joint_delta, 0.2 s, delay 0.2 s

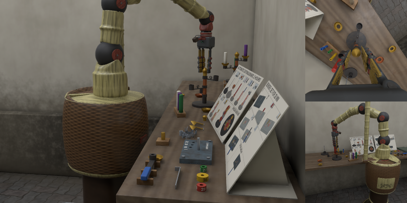R joints -65 8 48 61 0 62 0, 299 571 209, 0 -1 -100, -91 42 0, 38. Torso joints 262. Camera 945 -1457 499, -42 88 -22, 90 43 -1

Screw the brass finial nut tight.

R500503491509500495009500
